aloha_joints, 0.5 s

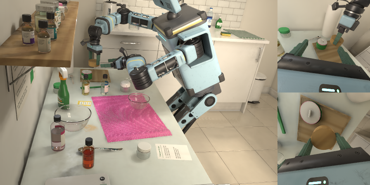R joints 127 34 -109 88 98 -76 -162, 568 -198 104, 0 0 -100, 55 -83 0, 74. L joints 95 22 -97 122 -12 -72 87, 498 -58 145, 83 -49 -26, -50 -87 1, 100. Torso joints 375. Base. Camera 648 1533 714, -21 -88 -43, -98 18 10
[1.651, 0.385, -1.684, 2.128, -0.212, -1.251, 1.512, 0.91, 2.222, 0.590, -1.910, 1.530, 1.703, -1.319, -2.826, 0.67, 0.375, 0.000, 0.000, 0.000]

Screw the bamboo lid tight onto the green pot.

[1.650, 0.386, -1.685, 2.128, -0.213, -1.250, 1.513, 0.91, 2.201, 0.521, -1.892, 1.437, 1.709, -1.326, -2.846, 0.59, 0.375, 0.000, 0.000, 0.000]
